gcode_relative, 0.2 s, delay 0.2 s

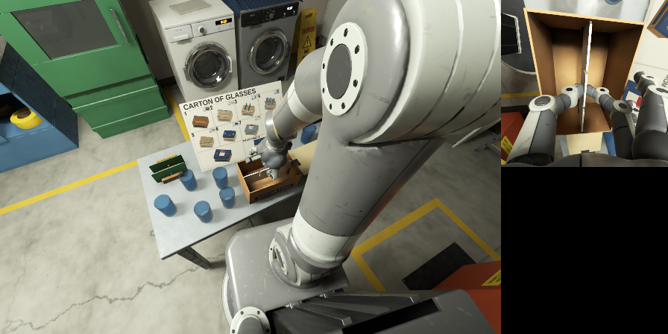R 392 -28 105, 12 3 -99, 98 15 12, 0, tips 0 -12 175, 30 95 176, 0 9 177, -30 95 176. Base. Camera 7 140 772, 52 -13 -84, -24 -97 0

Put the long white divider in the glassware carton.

G91 G1 X-0.2 Y0.0 Z-4.5 A0.0 B0.0 C0.0 S0.5
